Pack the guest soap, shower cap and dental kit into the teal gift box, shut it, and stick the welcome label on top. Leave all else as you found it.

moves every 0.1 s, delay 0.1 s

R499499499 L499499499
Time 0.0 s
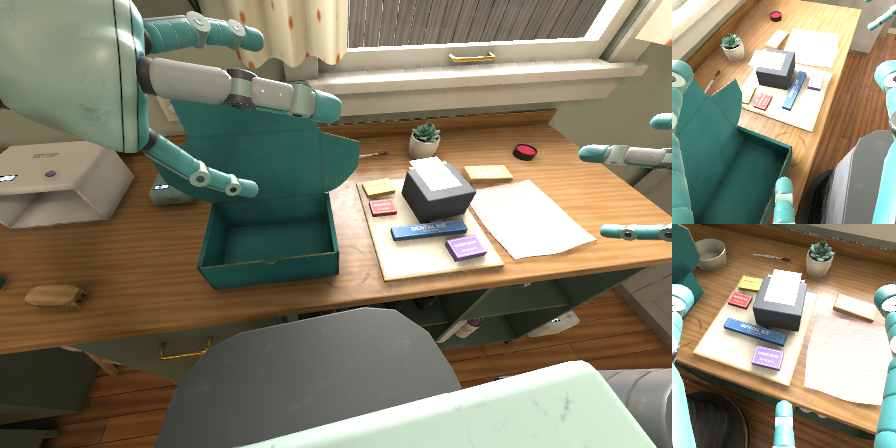C550 R591545312462550578589542517142t500418647i571541647m429541647e639552213 L487525307575546547565461435142t500582647i571459647m429459647e387537292

B495501499
B483504495
R499498497 B467508490
B453512486
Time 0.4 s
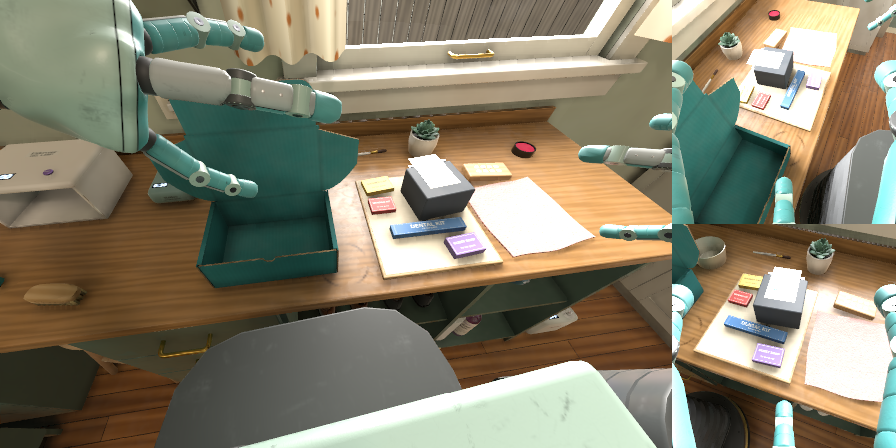C551 R590546312462550577589542517142t500418647i571541647m429541647e640552212 L487526306575547547565460436142t500582647i571459647m429459647e386537290

L499496489 B445514484
B445514484
B453512486
B468508490
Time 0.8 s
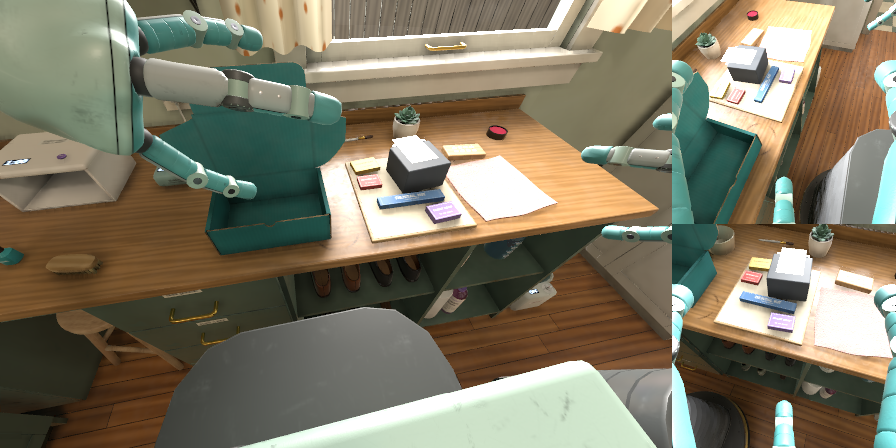C550 R590545312462549578589542517142t500418647i571541647m429541647e639553217 L487525306575546548565461435142t500582647i571459647m429459647e386536295

B485504495
hold
hold
hold
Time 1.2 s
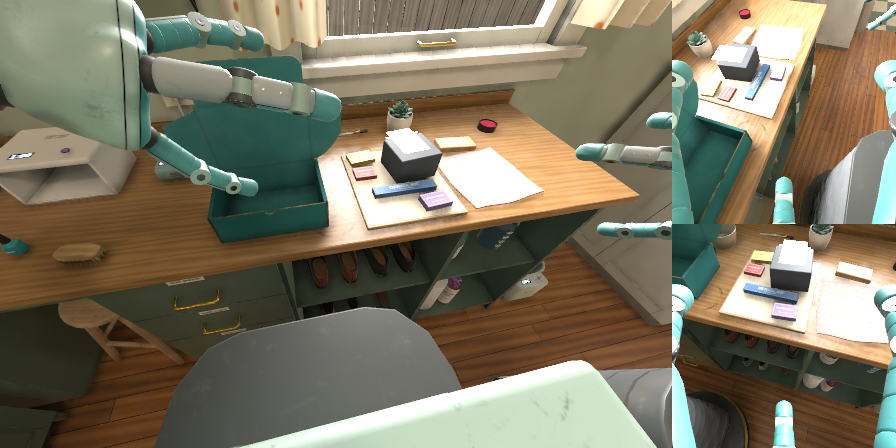C550 R590546313462550578589542517142t500418647i571541647m429541647e640552214 L487525308575546547565460435142t500582647i571459647m429459647e387537292

hold
hold
hold
hold
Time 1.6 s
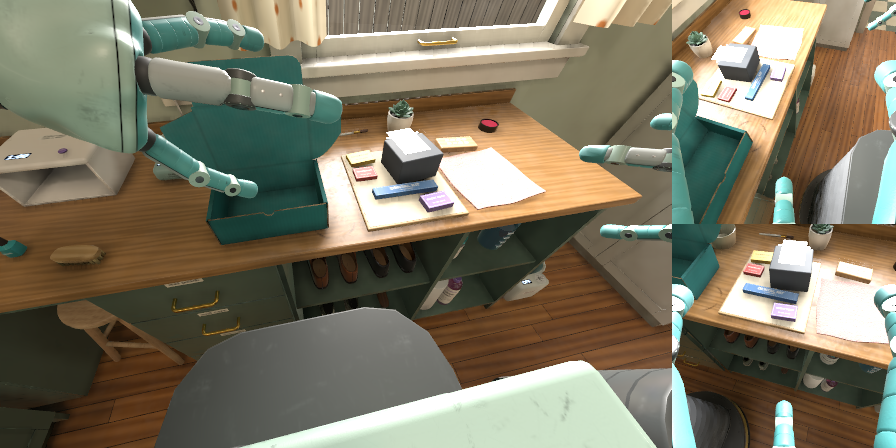C550 R591545312462549578589542517142t500418647i571541647m429541647e639553213 L487525307575546547565461435142t500582647i571459647m429459647e387537292

hold
hold
hold
hold
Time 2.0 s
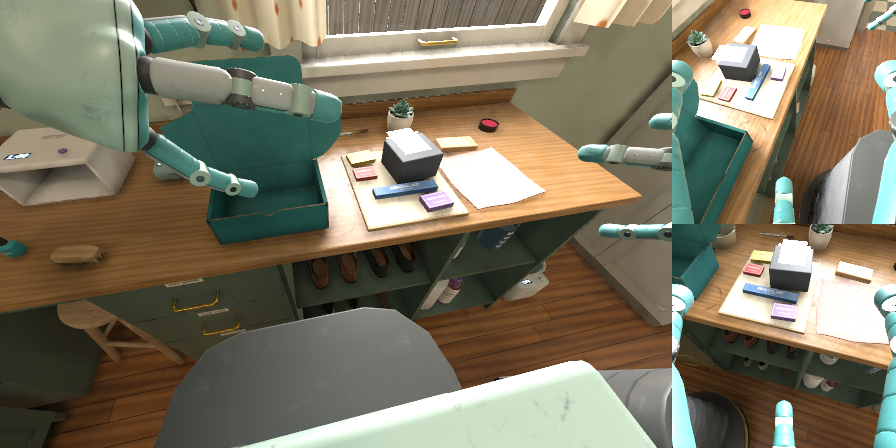C550 R590546313462550578589542517142t500418647i571541647m429541647e640552213 L487525307575547547565460435142t500582647i571459647m429459647e387537291

R499499498 L499499498
R499504499e501504501 L499504499e500506500
R499511499e501511501 L499511499e500513500
R499517499e501518501 L499518499e500519500
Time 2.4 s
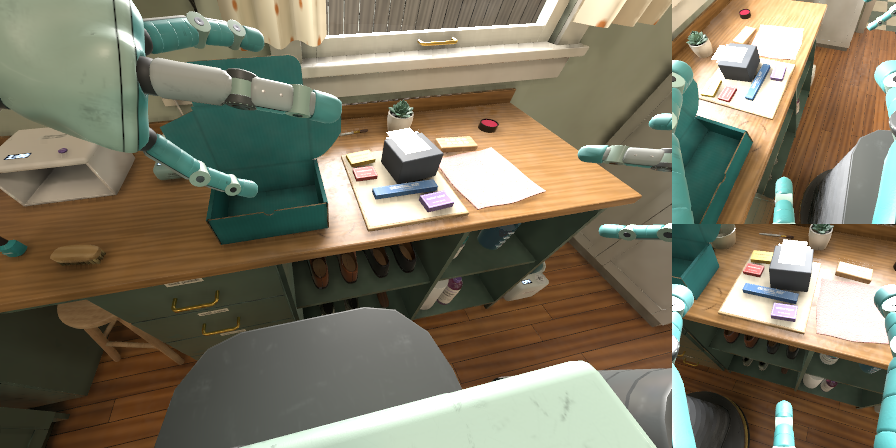C550 R590546313462549578589542517142t500418647i571541647m429541647e639552213 L487525307575546547565461435142t500582647i571459647m429459647e387537292

R499517499e501519502 L499518499e500520500
hold
hold
R499500498 L499500498
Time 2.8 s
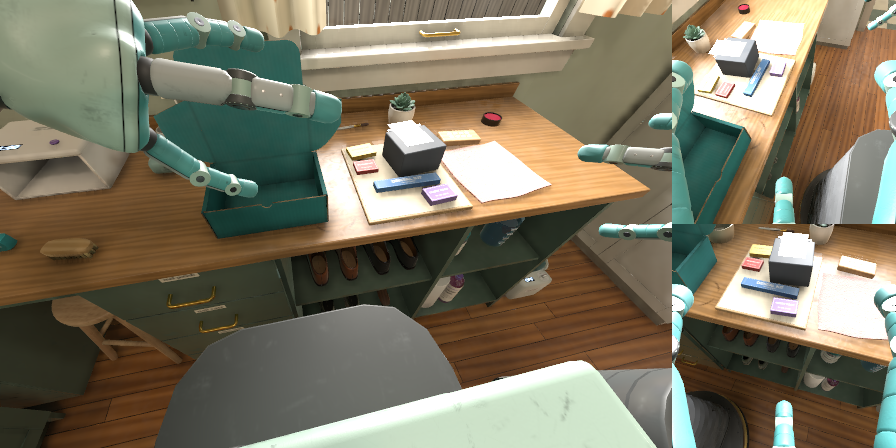C550 R590545313462550578589542517142t500418647i571541647m429541647e640552213 L487525307575546547565460435142t500582647i571459647m429459647e387537292

hold
hold
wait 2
R500499500
R500501504499499498500
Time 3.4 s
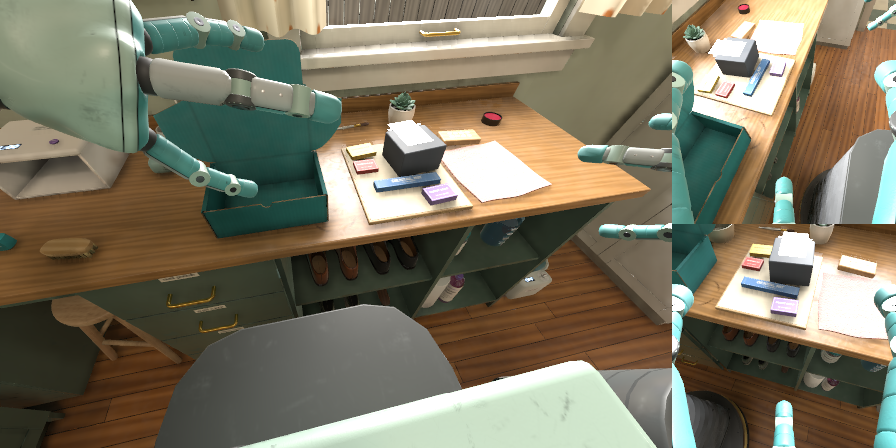C550 R590546313462550578589542517142t500418647i571541647m429541647e640552213 L487525307575546547565461435142t500582647i571459647m429459647e387537292

R500503509499497497500e505496516
R499506516498495494500e510497525
R498509524497493492500e513497537
R497513531496492490500e514495547
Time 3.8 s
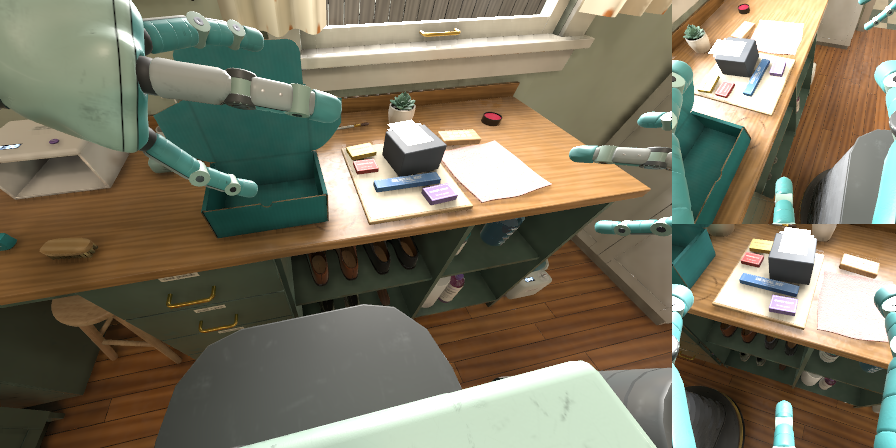C550 R591547316461552576590539519142t500418647i571541647m429541647e641551216 L487525307575546547565461435142t500582647i571459647m429459647e387537292

R495518537495490488500e513492554
R493522542495489486500e513491562
R489526547494488483500e510491570
R485530550494487481500e506492576
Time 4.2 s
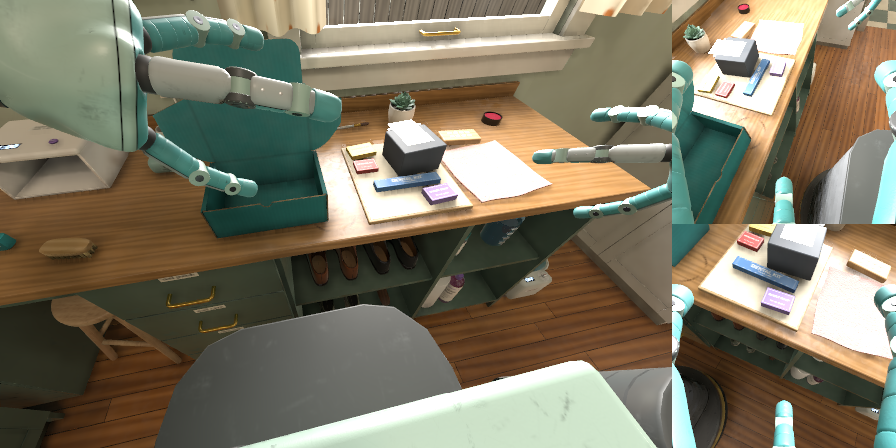C550 R589553328460561568592528528142t500418647i571541647m429541647e645549232 L487525307575546547565461435142t500582647i571459647m429459647e387537291

R481534551493486480500e500492581
R478537551493485479500e494493583
R475538549493484478500
R472539547494484478500
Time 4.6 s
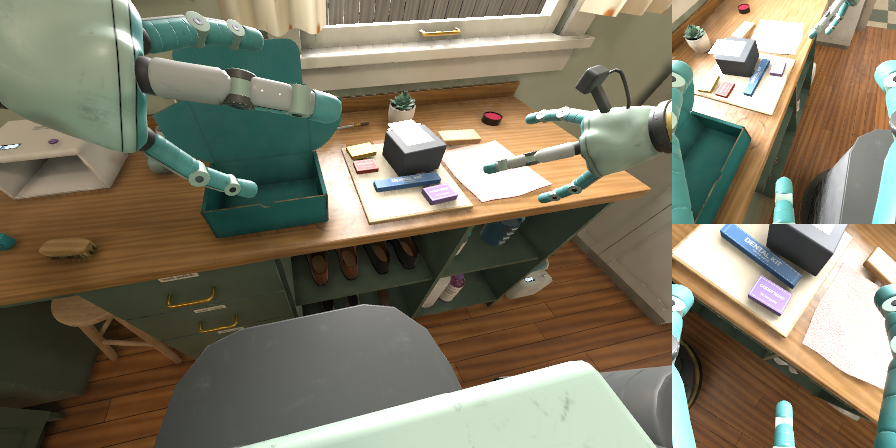C550 R584565344465574557591511541142t500418647i571541647m429541647e646547256 L487525307575546547565461435142t500582647i571459647m429459647e386537291

R470539543495485478500
R469538538495485479500e474498570
R470535533496486480500e472497563
R472530527497487482500e472496555
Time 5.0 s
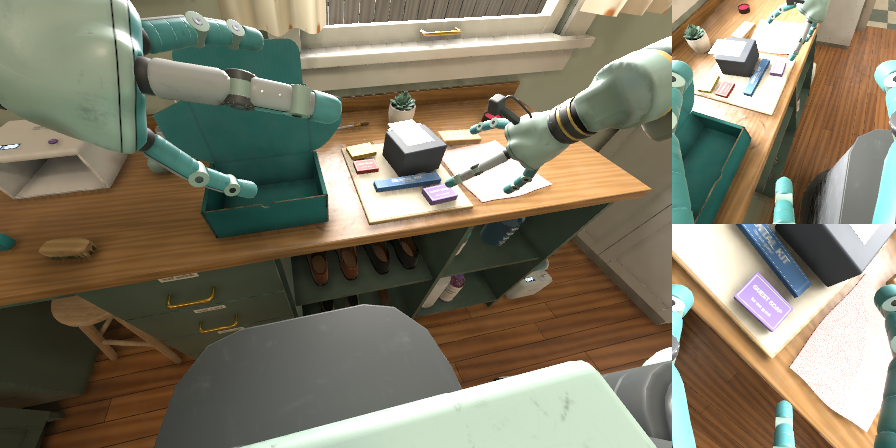C550 R575579358475585546582494556142t500418647i571541647m429541647e640546281 L487525306575546547565461435142t500582647i571459647m429459647e387537291

R475526522498489484500e473498547
R479521517499491487500e476500538
R484515512499493490500e481502529
R489509507499496493500
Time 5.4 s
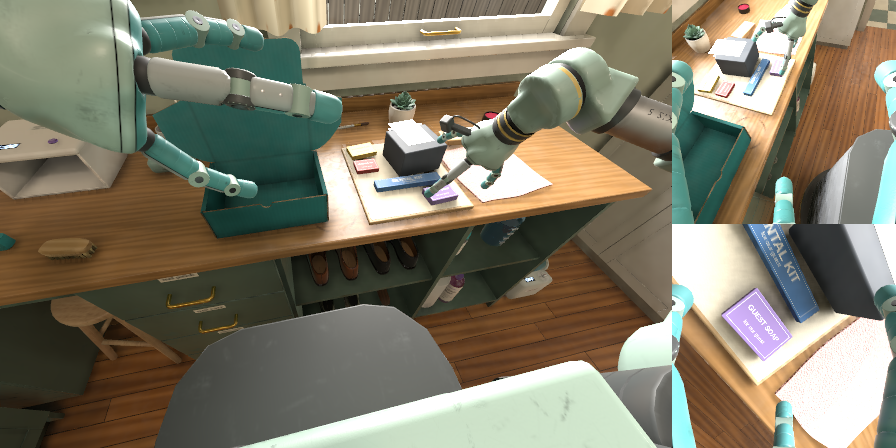C550 R568587365485590541573482566142t500418647i571541647m429541647e632545296 L487525306575546547565460435142t500582647i571459647m429459647e387536291

R494504503
R497501501500499498500
hold
hold
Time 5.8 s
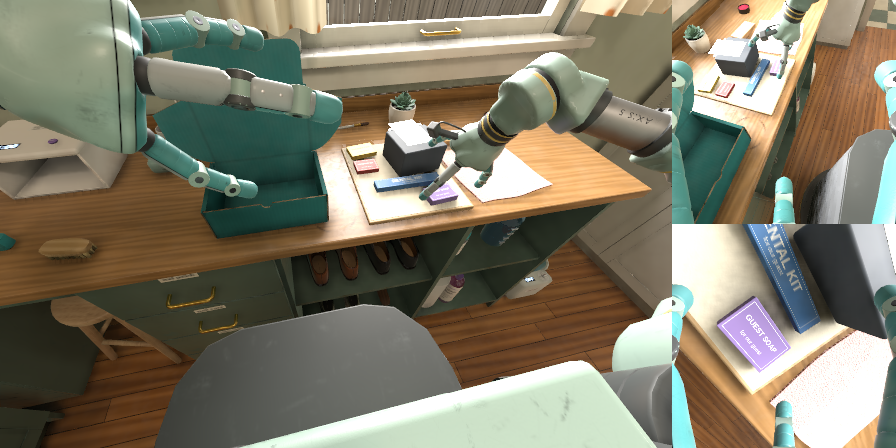C550 R566589367488591540570479568142t500418647i571541647m429541647e629545301 L487525306575546547565461435142t500582647i571459647m429459647e387536291

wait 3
R499497498
R499497497
hold
hold
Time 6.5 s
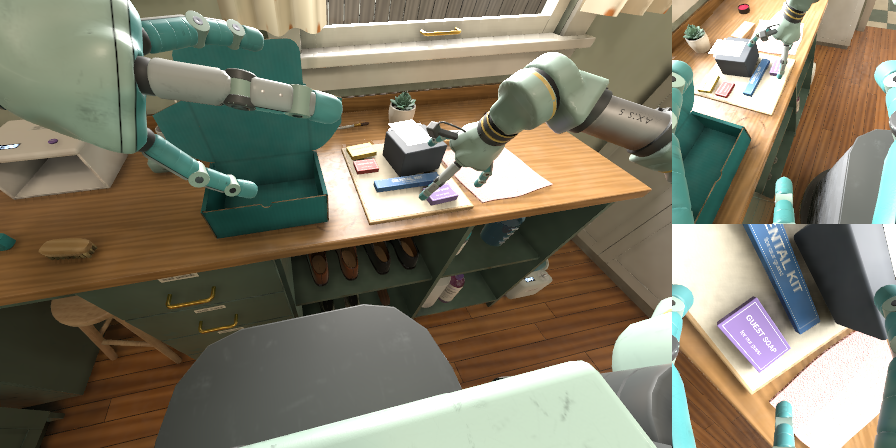C550 R566589366488591540570479569142t500418647i571541647m429541647e629545301 L487525306575546547565460435142t500582647i571459647m429459647e387537291

R499498499
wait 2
R499499499t500506500i495497500m505497500
R499501499t500512500i490494500m510494500
R499503499t500511500i490494500m510494500
R499504500t500509499i491495499m509495499
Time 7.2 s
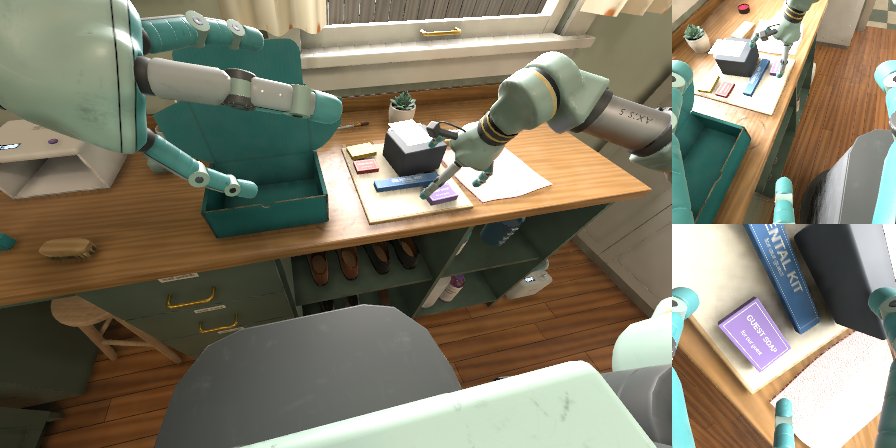C550 R566589366488591540570479569135t500425647i565538647m435538647e629545301 L487525306575546547565460435142t500582647i571459647m429459647e387537291

R499505500t500506500i491495500m509495500
R499505501t500505500i490495500m510495500
R500505500t500506500i496498500m504498500
R500504500t500507500i496498500m504498500
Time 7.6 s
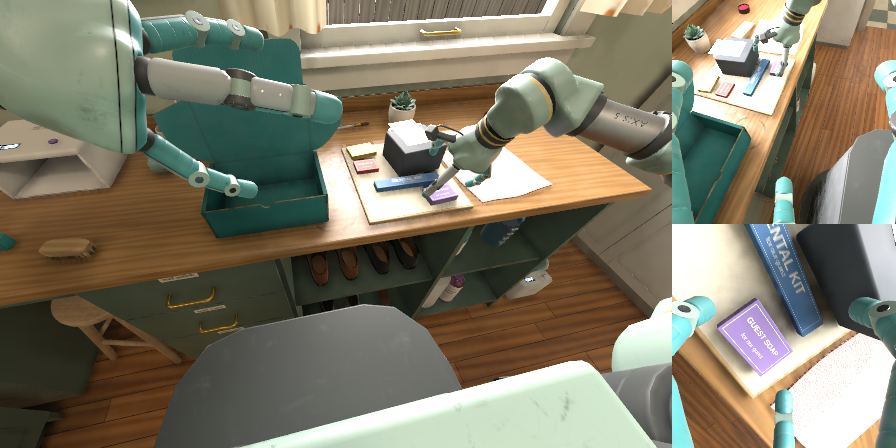C550 R565591367488591540570479569110t500435647i553531647m447531647e628546301 L487525306575546547565461435142t500582647i571459647m429459647e387537291

R499505500t500501500i499499500m501499500
R499508501t500504501i487492500m513492500
R498512502t500501500i499499500m501499500
R498514502t500504500i496498500m504498500
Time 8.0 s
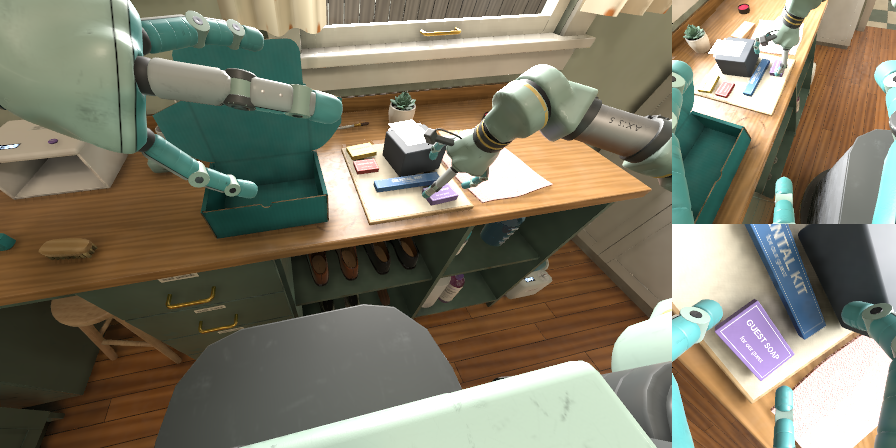C550 R565593367488591540570479569098t500440647i548528647m452528647e628547301 L487525306575546547565461435142t500582647i571459647m429459647e387536291

R498513502i505503500m495503500
R499511501
hold
hold
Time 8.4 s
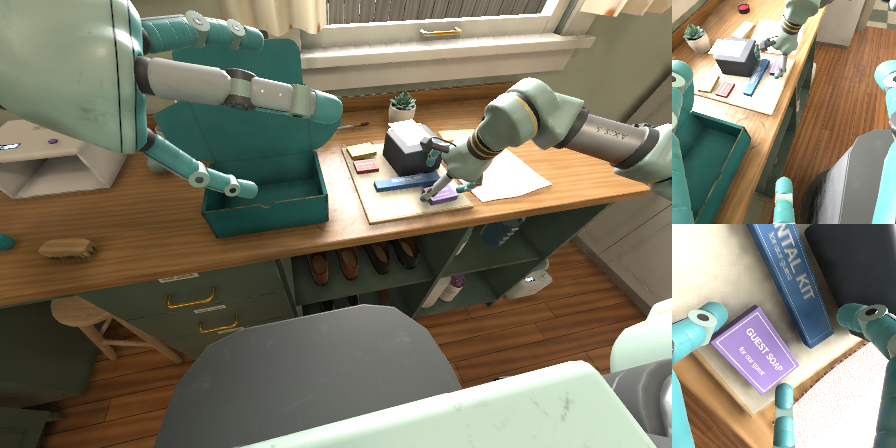C550 R565598368488591540570479569096t500443647i548528647m452528647e628549302 L487525306575546547565460435142t500582647i571459647m429459647e387537291

R499500499
hold
hold
Rt500509500i494496500m506496500
Rt500512500i490494500m510494500
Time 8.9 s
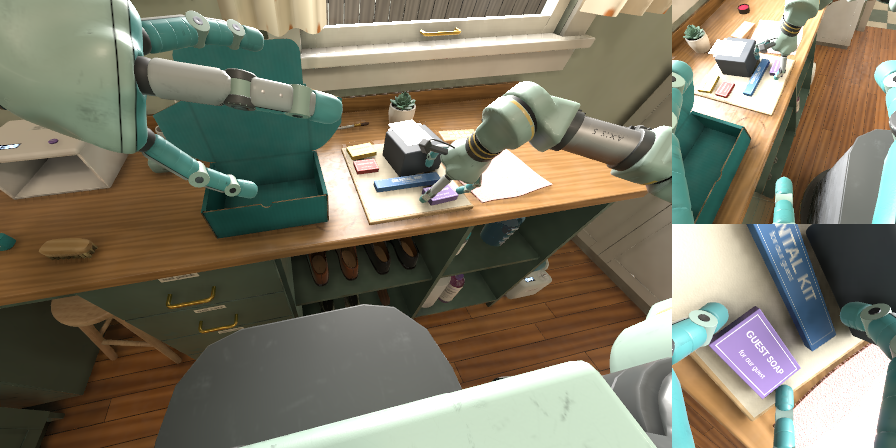C550 R565599369488591540570479569097t500444647i549528647m451529647e628549302 L487525306575546547565461435142t500582647i571459647m429459647e387537291

Rt500511500
Rt500504500i496498500m508495500
Rt500499500i496498500m499500500
Rt500503499i496498499m503497499
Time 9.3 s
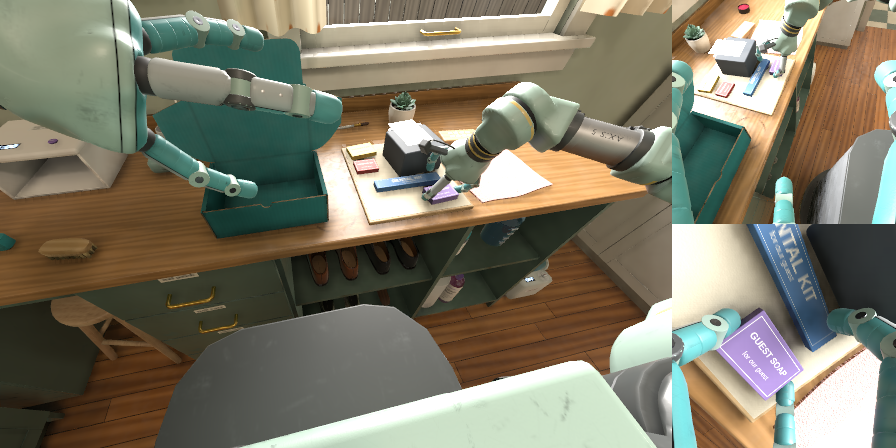C550 R565599369488591540570479569078t500453647i540523647m459525647e628549302 L487525306575546547565460435142t500582647i571459647m429459647e387537291

Rt500510498i489494498m510492498
Rt500515497i484491496m518488496
R500495498t500516497i485491496m519487496
R500488497t500518496i488493496m519484495
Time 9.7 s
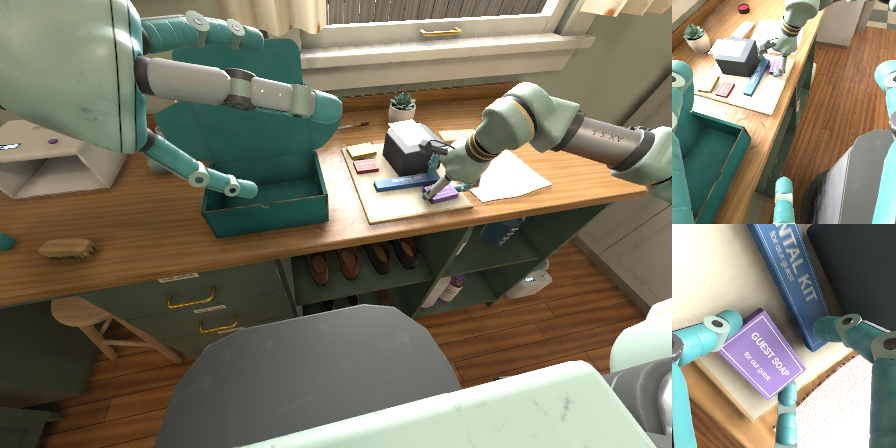C550 R565599369488591540570479569066t500455646i527516644m463527646e628549302 L487525306575546547565460435142t500582647i571459647m429459647e387537291

R496478495t500516497i495497499m514482496
R487468493501501500500t500512499i503502502m508483498
R473462492t500509499i508504503m504484499
R457461493500502500500t500507499i509505503m502487499
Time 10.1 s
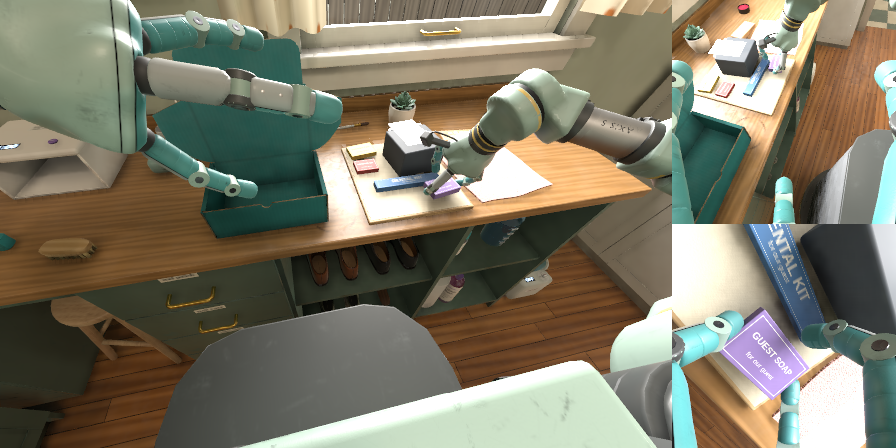C550 R563593367488591541570479568061t500456647i522513643m463527647e628547302 L487525306575546547565461435142t500582647i571459647m429459647e387536291

R444462494t500506499i508505502m502490499
R435464495500502500500
R431467495t500509498i500500499m509489498
R430471495500502500500t500513498i493496498m515486497
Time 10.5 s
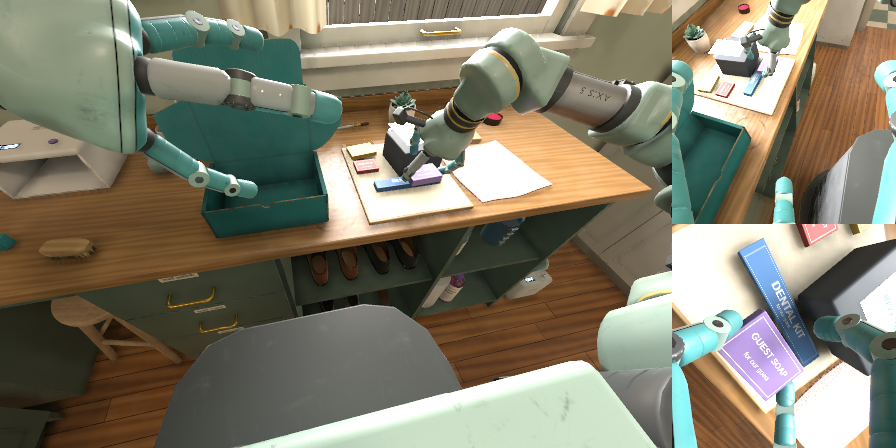C550 R546581366489591541571479567070t500455647i531518646m459525647e618542312 L487525306575546547565460435142t500582647i571459647m429459647e387537291

R428478495t500516497i489493496m520484495
R427486495500502500500m519483495
R425493494t500514497i497498499m515483496
R425498494500502500500t500511498i504503502m509484497
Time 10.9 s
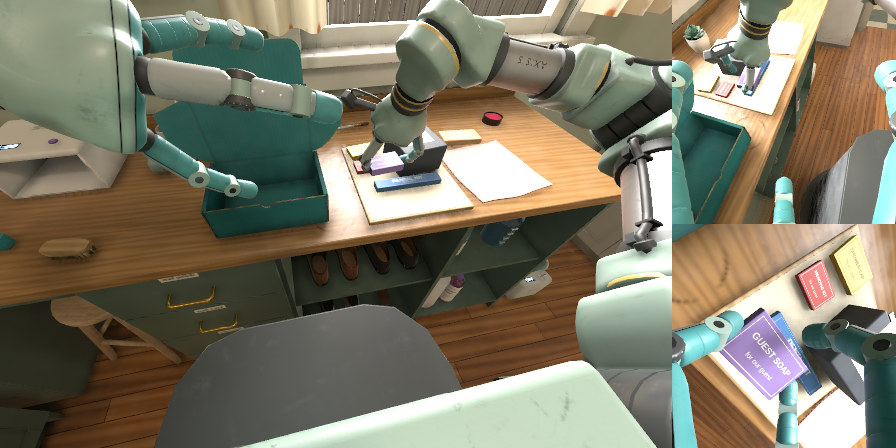C550 R524575365490591541572479566060t500456647i521512642m462527647e600534325 L487525306575546547565460435142t500582647i571459647m429459647e387536291

R424500494t500508499i508505503m505486499
R424501494500502501500t500507499i509505503m504489499
R424501495t500506499i507504501m504491499
R425501495501502501500t500508499i502501500m507490498
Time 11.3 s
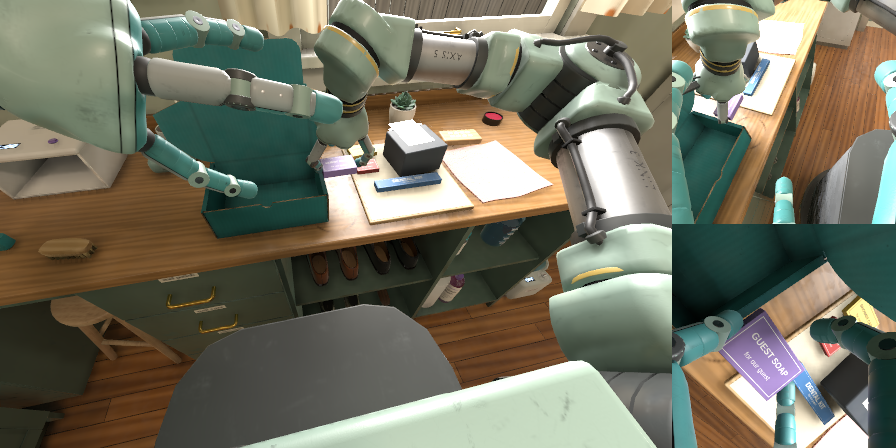C550 R500575363490591541574479564068t500455647i529517645m459526647e578531334 L488525306575546547565460435142t500582647i571459647m429459647e387536291

R425501495t500511498i496498499m512487497e423500506
R425500494501501500500t500515497i490494497m518484495e424501501
R426500494500501500500t500516497i490494497m518483495e424502496
R429500494t500515497i495497498m516484496e426504492
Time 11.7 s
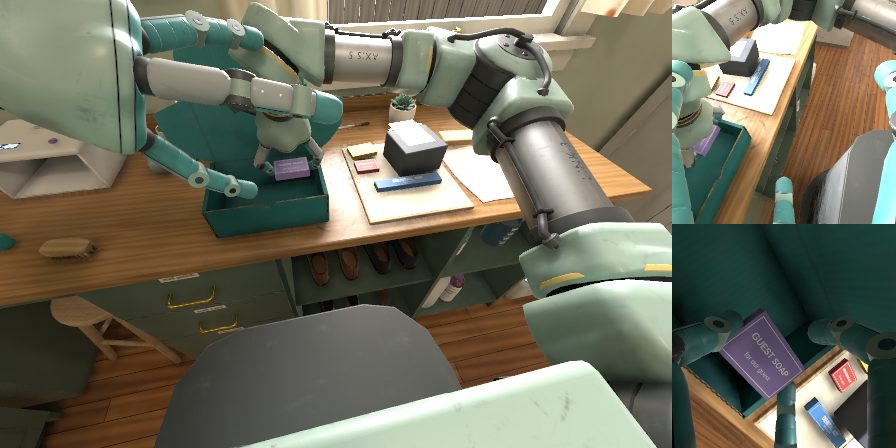C550 R476576362491591541575479563063t500456647i524514644m461526646e554530336 L488525306575546547565460435142t500582647i571459647m429459647e387536291

R438501495500502501500t500512498i502501501m511484498e436503489
R452500496501501501500t500509499i507504503m507486499e450503489
R469500497501501501500t500507499i509505503m504488499e467504492
Rt500506499i508505502m504491499e482504496
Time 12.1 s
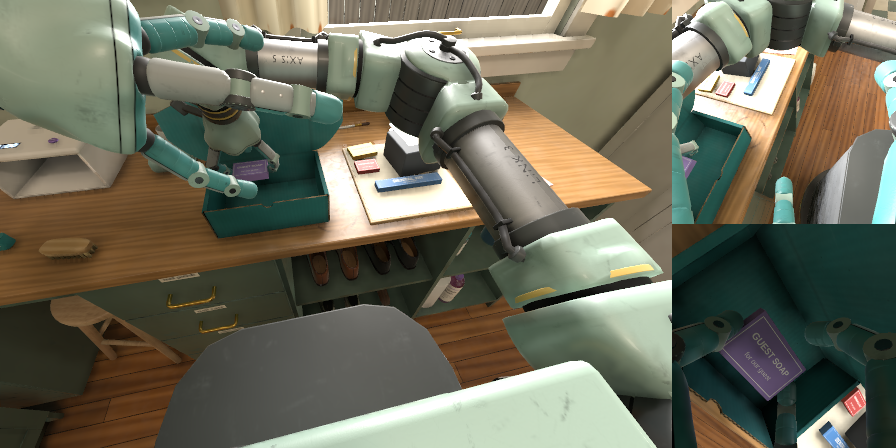C550 R456576361492591541576479561065t500456647i525515645m460526647e533530333 L488525306575546547565460435142t500582647i571459647m429459647e388536291

Ri504502501m506491499
Rt500510498i498499499m511489498
Rt500514497i492495497m517486496
Rt500515497i490494496m519484495
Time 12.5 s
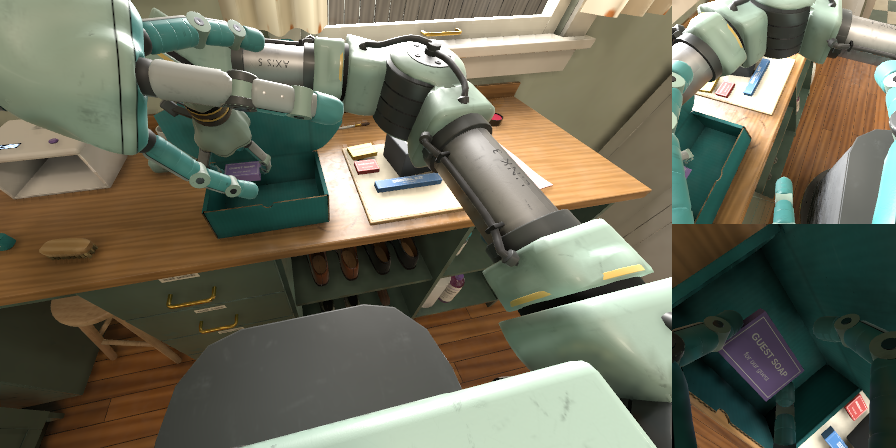C550 R453577361492591542576479561068t500456647i529517645m459525647e528531332 L488525306575546547565460435142t500582647i571459647m429459647e388536291

Ri493496498m517484496
Rt500512498i500500501m512484497
Rt500510499i505503502m508485498
R503499500t500507499i509505502m504488499
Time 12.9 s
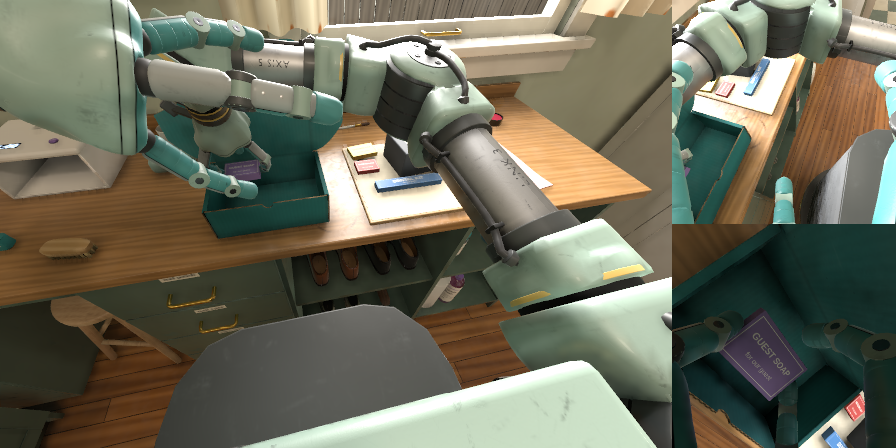C550 R453577361492591542576479561062t500456646i522513643m462527646e528531332 L488525306575546547565460435142t500582647i571459647m429459647e388536291

Rt500506499i508505502m503491499
Ri505503501m505491499
R502498499t500510499i498499500m510488498
Rt500514498i492495498m516485497
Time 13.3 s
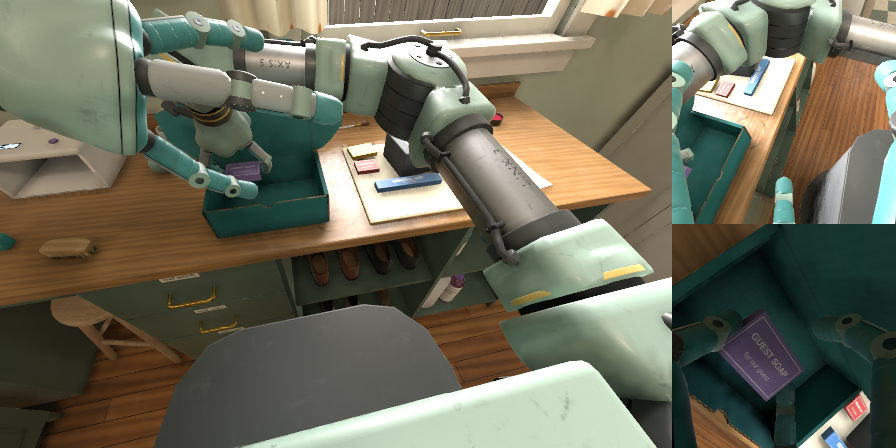C550 R454577361491591542576479561069t500455647i530517645m459525647e529531332 L488525306575546547565460435142t500582647i571459647m429459647e388536291

Rt500517497i489493496m520483495
R502499499t500514497i494496498m517484496
R502508499t500511498i501501500m511485497
R501519499t500508498i507504502m507486498
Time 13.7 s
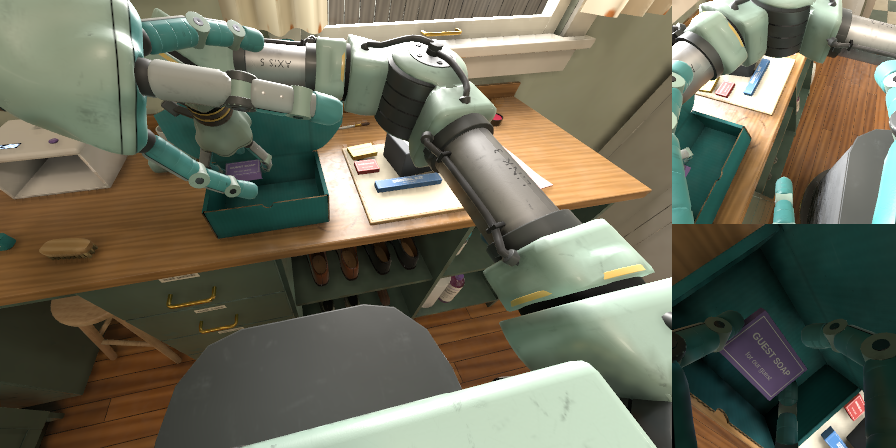C550 R454577361491591542576479561061t500456647i521512643m462527647e529531332 L488525306575546547565460435142t500582647i571459647m429459647e388536291

R501537499t500507499i509505503m504488499
R501549499t500506499i508505502m503490499e499527504
R502554499t500508499i502502501m506490499
R502548499t500512498i495498499m513487497
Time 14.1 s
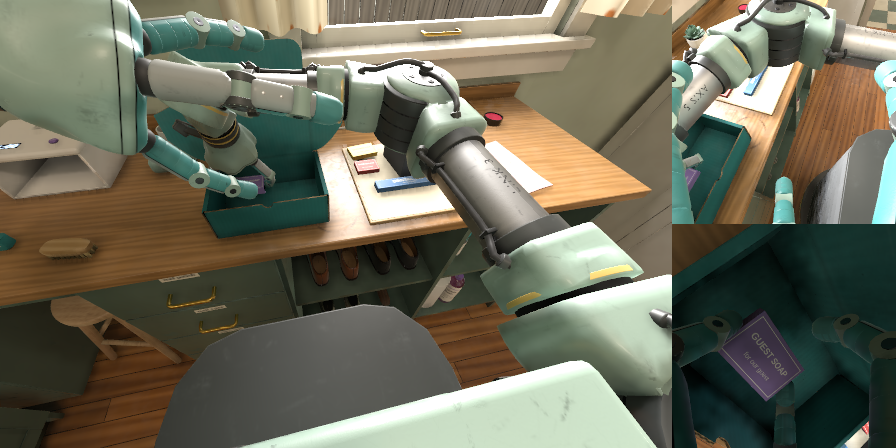C550 R454588361492591542576479561069t500455647i530517645m459525647e529537333 L488525306575546547565460435142t500582647i571459647m429459647e388536291

R501535498t500516497i489494497m519484495
R501523498t500517497m520483495
Rt500514497i496497498m516484496
R501504499t500511498i503502501m510485498
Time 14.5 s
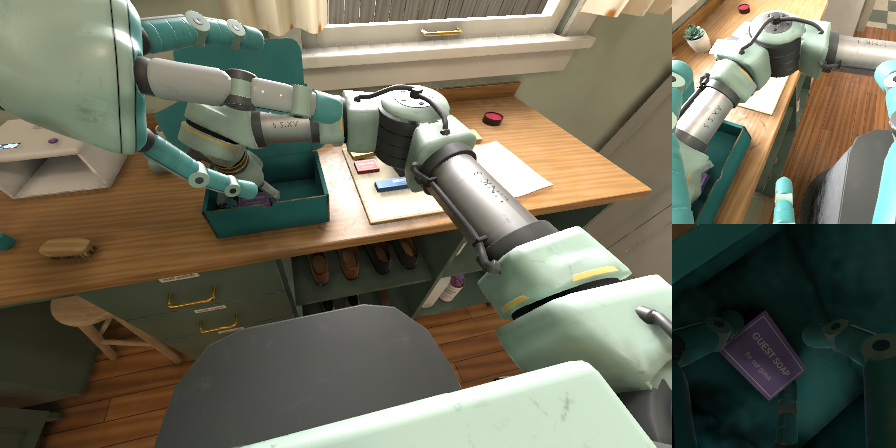C550 R454600361492591542576479561060t500456647i521512643m462527646e529544334 L488525306575546547565460435142t500582647i571459647m429459647e388536291

Rt500508499i508504503m506486499
Rt500507499i509505503m504489499
Rt500505499i508504502m504491499
Rt500507499i504502500m506491499
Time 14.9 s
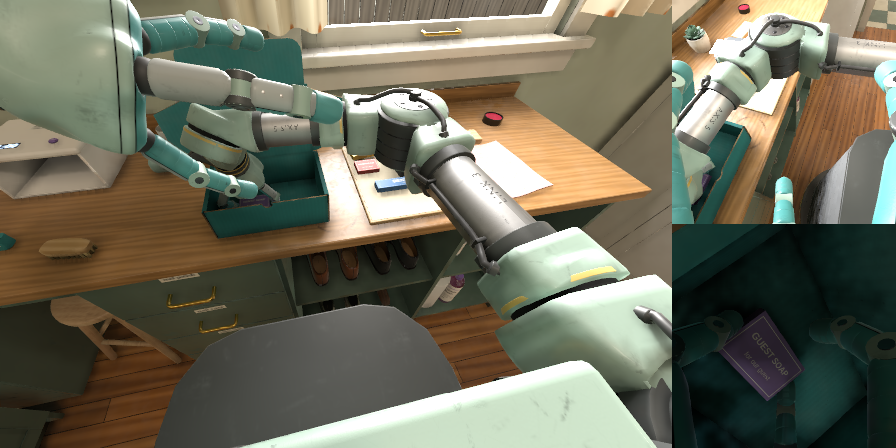C550 R454601361491591542576479561068t500455647i528516646m459526647e529545334 L488525306575546547565460435142t500582647i571459647m429459647e388536291

Rt500504500i500500499m504495500
Rt500501500i497499500m501500500
R501495499t500499500i498499500m499501500
R502489499t500498500i501500500m498501500
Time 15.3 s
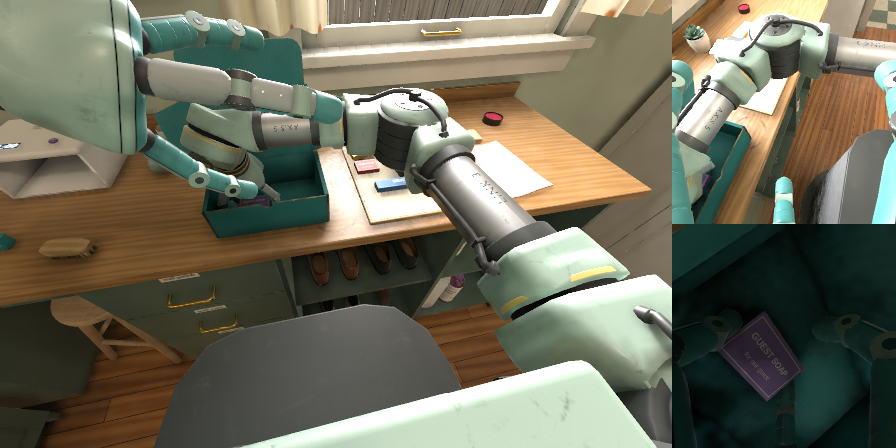C550 R454601361491591542576479561070t500455647i529517645m459527647e529545334 L488525306575546547565460435142t500582647i571459647m429459647e388536291

R503477499t500496500i503502500m497501500
R504462500t500493500i509505501m494503500
R507448500i515509501m494502500
R511439499t500497500m497500500
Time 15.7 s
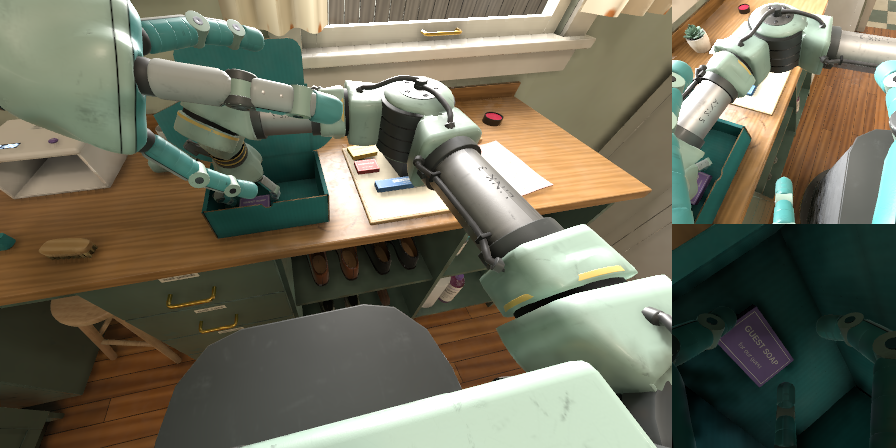C550 R454594361491590542576479561081t500449647i534520646m454529647e530541334 L488525306575546547565460435142t500582647i571459647m429459647e388536291

R519439496m501497499
R529450491499499499500e525470500
R532465490i502501500
R525481491
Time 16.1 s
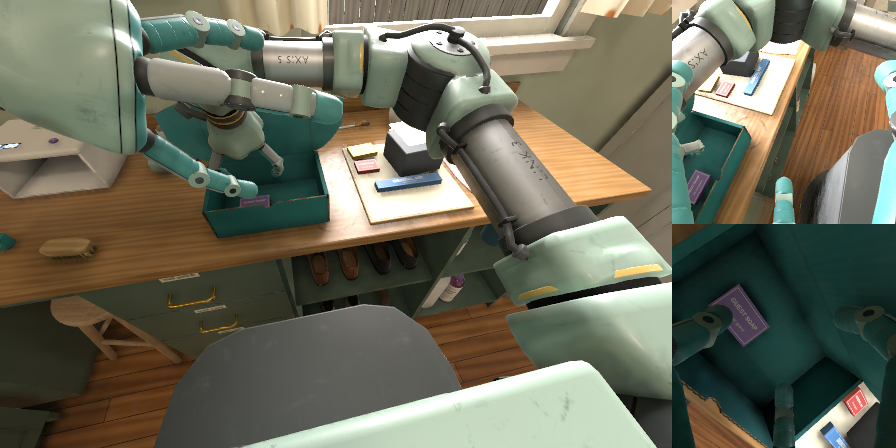C550 R460576360491591541576479562089t500447647i545526646m454526646e534528333 L488525306575546547565460435142t500582647i571459647m429459647e388536291

hold
hold
R502499499
hold
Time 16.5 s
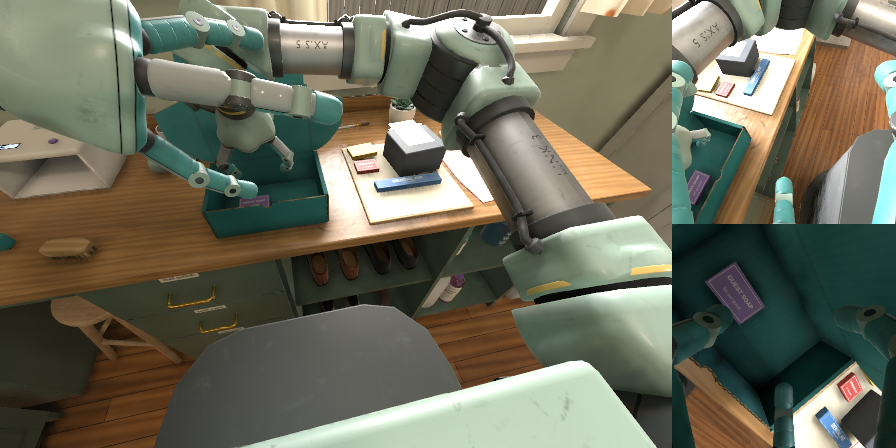C550 R465573358492591541575479562089t500447647i545526646m454526646e540525334 L488525306575546547565460435142t500582647i571459647m429459647e387536291

hold
hold
hold
Le493495492
Le487487484
